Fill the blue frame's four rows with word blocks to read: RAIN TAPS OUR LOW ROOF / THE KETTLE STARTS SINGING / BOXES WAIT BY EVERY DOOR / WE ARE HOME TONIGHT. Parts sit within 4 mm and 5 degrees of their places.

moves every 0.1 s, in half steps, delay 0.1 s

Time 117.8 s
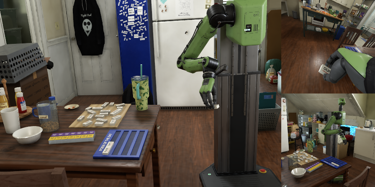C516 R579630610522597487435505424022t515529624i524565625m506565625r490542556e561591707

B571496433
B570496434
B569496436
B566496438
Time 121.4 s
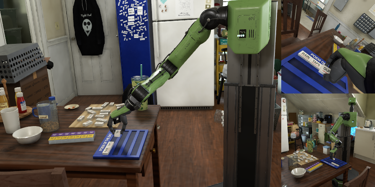C516 R457648591490599503401490513022t515528624i524564625m506565625r490543556e529587648

R472526519498508499500
R490522511
R498512504
hold
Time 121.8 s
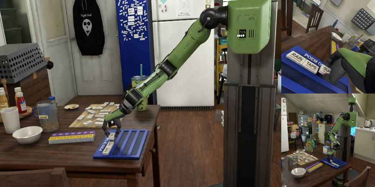C516 R452653595491600502402491518022t515528624i524564625m506565625r490543556e528587644

hold
R502500501500500500500
R500502500
R500510500500498500500
R501518498498498499500
R503520499499498497500
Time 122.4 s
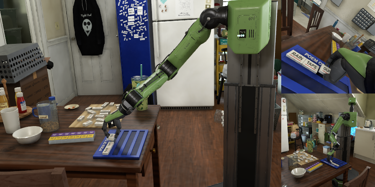C516 R452655595491600502402491517022t515528624i524564625m506565625r490543556e528587643

R501514498
R500510500
hold
R500504500500500500500
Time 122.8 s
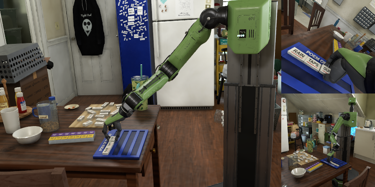C516 R452658595493600501402492517022t515528624i524564625m506565625r490543556e529588642

hold
hold
R504500497
hold
R502500496500500500500
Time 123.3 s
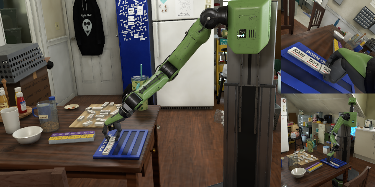C516 R452658594493600501402493517022t515528624i524564625m506565625r490543556e529588642

hold
R500500496
R500502496
hold
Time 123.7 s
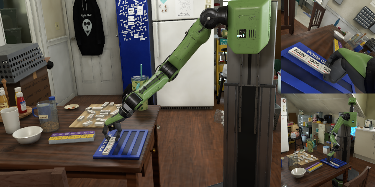C516 R452658594493600501402493517022t515528624i524565625m506565625r490543556e529589641

R501500498500500500500
hold
Rt501509498i499494499m500496499
Rt500503500i500498500m500499500
Rt500499500i500501500m500501500
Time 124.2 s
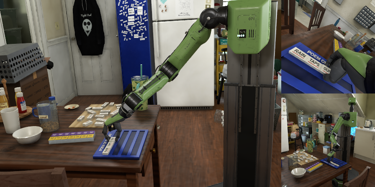C516 R452658594493600501402493517022t515528624i524565626m506565625r490543556e529589641

Rt500498500i500502500m500502500
Rt500497500i500503500m500503500
hold
Rm500500499
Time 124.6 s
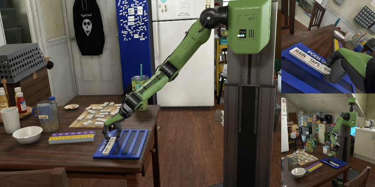C516 R452658593493600501402493517026t514527624i524567626m506568625r490543556e529589641

Rt501498500
Rt501497500m500499500
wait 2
R502496501
R502490501
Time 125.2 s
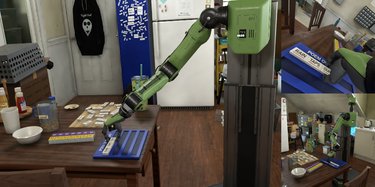C516 R452658593493600501402493517029t515525624i524569626m506568625r490543556e529589641

R500478500501500503500
R500468500503500504500t500501500
R500456500504500506500m500501500r500498504
R500446500503500508500r500499505
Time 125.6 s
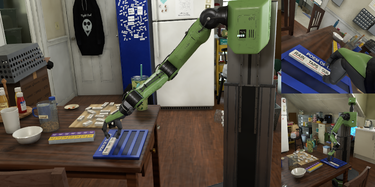C516 R452652594491600503402490516029t515525624i524569626m506568625r490543557e528587644

R496432498497496514500r500499505
R496422495490492520500r500499505
R504432488484486519500r500499505
R512446481478480516500t500499500r500499504
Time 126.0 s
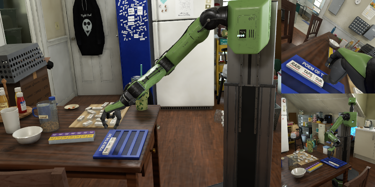C516 R451639593480598498403481513029t515525624i524569626m506569625r490541563e525583651

R523462476477476511500
R534470473477474506500
R547478470477472502500
R555482467477472497500
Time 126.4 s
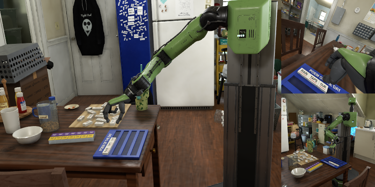C516 R456631587475595479403475501030t515524624i524569626m506569625r490540566e523574662

R563488469477472493500
R571490471479472489500
R577494476480472486500
R582496479482474482500
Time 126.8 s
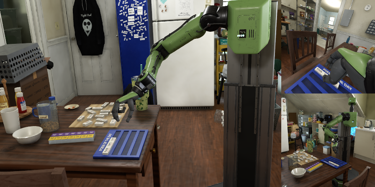C516 R470628580487591460403479485030t515524624i524569626m506569625r490540566e521566669

R585498483484474478500
R586498485487476478500
R573498490489480481500
R556498495492486485500
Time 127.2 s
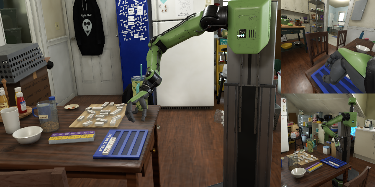C516 R488628576507586450405491470030t515524624i524569626m506569625r490540566e519558673

R530498498496492491500
hold
R502500501
hold
R500500500500500500500
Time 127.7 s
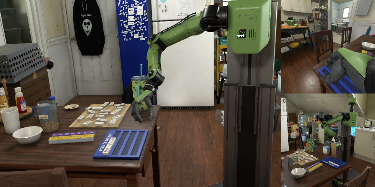C516 R494628576515585449406495465030t515524624i524569626m506569625r490540566e518555674

B506500503
B517500507
B530500513
B541501519
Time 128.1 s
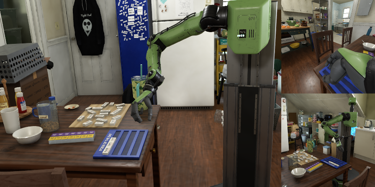C516 R493627572515584448407495464030t515524624i524569626m506569625r490540566e516555671

B551501523
B559502525
B565502526
B568502528
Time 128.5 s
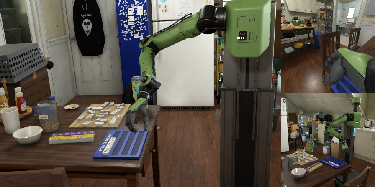C516 R487628537519584450410495457030t515524624i524569626m506569625r490540566e503555638

R501500498 B570502527
B568502527
B564502526
B556501523
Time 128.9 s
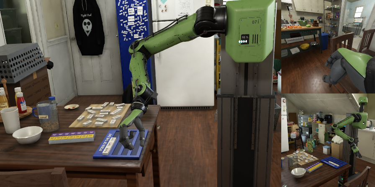C516 R484628505523585452413495451030t515524624i524569626m506569625r490540566e494555610

B548501519
B538501515
B527501511
B514500505
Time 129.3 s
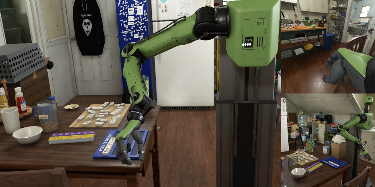C516 R484628480525585453416495446030t515524624i524569626m506569625r490540566e487555583

B503500504
B494500513
B487500529
B481500545
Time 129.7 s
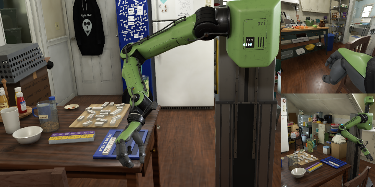C516 R486628477526585454417495444030t515524624i524569626m506569625r490540566e486555578

B477499557
B473499567
R501498501 B470498574
B468498578
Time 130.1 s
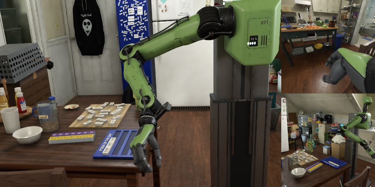C516 R502628468533585458427495432030t515524624i524569626m506569625r490540566e486555570

B467498581
R502500499 B467498579
B469498577
B471498570
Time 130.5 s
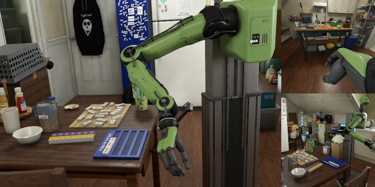C516 R525627461542585467444495417030t515524624i524569626m506569625r490540566e487555556

B475498560
B480499548
B486499534
R497502499 B492499519
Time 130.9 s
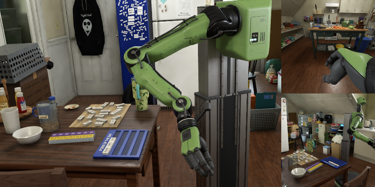C516 R544627459547584474459495409030t515524624i524569626m506569625r490540566e491555545

B495499504
B490500491
B477500478
R497498505 B463501467
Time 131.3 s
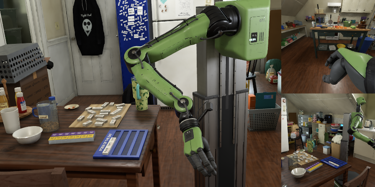C516 R543628461547585475459496409030t515524624i524569626m506569625r490540566e490555546

B452501458
R496496508 B444502450
B437503445
R500500500 B433503441
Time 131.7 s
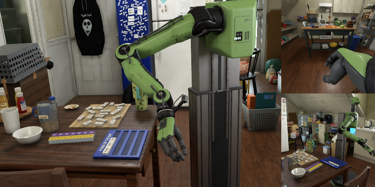C516 R521628489543585469448495415030t515524624i524569626m506569625r490540566e480554575

B432503442
R502498504500500500500 B434503443
R503498501 B439503446
B446502453
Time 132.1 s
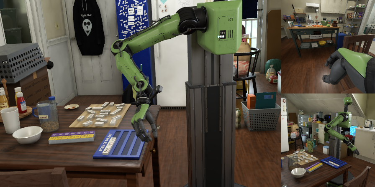C516 R497628530538584462435495424030t515524624i524569626m506569625r490540566e471554622

B456502463
B468501472
B481501484
R502502493
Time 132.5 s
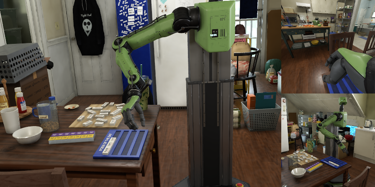C516 R486627558534584458427495432030t515524624i524569626m506569625r490540566e470554658

R502502493
hold
hold
hold
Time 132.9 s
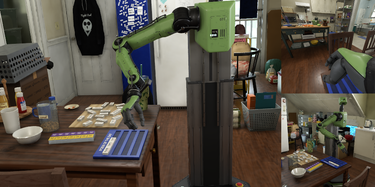C516 R486628557534585459427496431030t515524624i524569626m506569625r490540566e470554657

R483516514504492505500t500499500i500502499m500502500
R467538526508486509500
R447556539510478512500
R434560553510474512500
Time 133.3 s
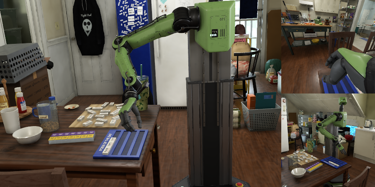C516 R482633561533587464432495427032t515523624i524570625m506571625r490540566e470553658

R425556566513474512500
R423548570512476511500
R420540570509478508500
R419532571505482506500
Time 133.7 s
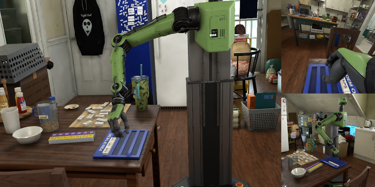C516 R466644575531592477447496415033t515523624i524571625m506571625r490540566e469551659

R414524575503488500500
R413514576499494496500
R414504581500498494500
R421498583503498497500
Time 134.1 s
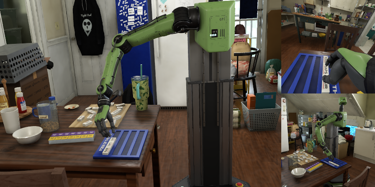C516 R446648592534592480454498411033t515523624i524571625m506571625r490540566e470551661

R426492589506498500500
R431486589507496502500
R434478592511496504500
R435472591512494505500
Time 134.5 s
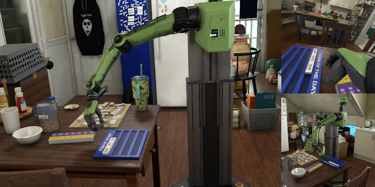C516 R433646608533593484456501410033t515523624i524571625m506571625r490540566e470550662

R440464590514494507500
R444458589514492507500
R446450588514492507500
R448446588515490508500
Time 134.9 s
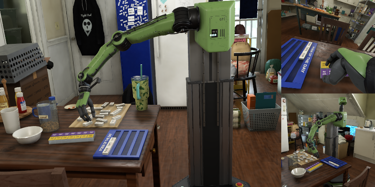C516 R421639627530595495460507409033t515523624i524571625m506571625r490540566e469547662

R455448590513488510500
R468456595512486511500
R493492595506486513500
R517530585499484514500
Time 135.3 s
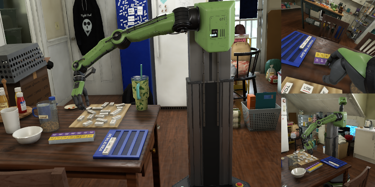C516 R412629647523597505467513406033t515523624i524571625m506571625r490540566e468545663

R540568557493488514500
R553586526488490510500
R552580500488494507500
R540560492491496505500
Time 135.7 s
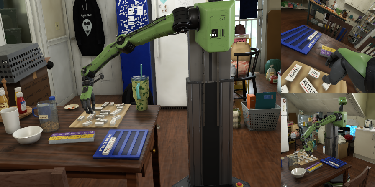C516 R420643657514599501474504403033t515523624i524571625m506571625r490540566e473552671

R522532492
R507512496
R502502499500500500500
hold
